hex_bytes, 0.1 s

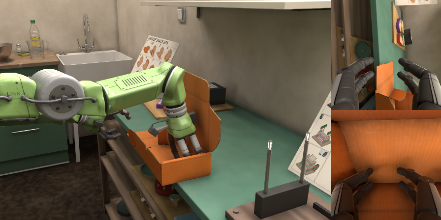R 57 448 864, 20 98 8, -37 0 93, 52, tips 19 -36 146, 18 32 145, -18 39 146, -18 -39 146. L -168 422 1086, 66 43 61, 47 -88 11, 56, tips 18 36 146, 18 -36 147, -18 -36 147, -18 36 147. Base. Camera 470, 0 32 95, 100 1 0

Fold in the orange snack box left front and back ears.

8008008008008008004B97FC7F27FF8008187FA8008008008008008007CF7B97889107AF7C68EE800800800800800800800800800800800800800800800
